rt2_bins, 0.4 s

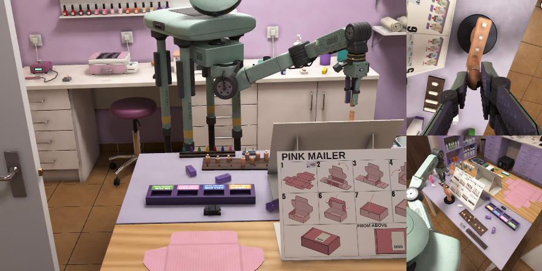R 798 183 261, 0 1 -100, -95 30 0, 16. Base. Camera 1973 -1147 830, -80 47 -38, 52 86 -4

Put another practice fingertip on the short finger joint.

0 128 129 117 128 128 128 255 128 128 128
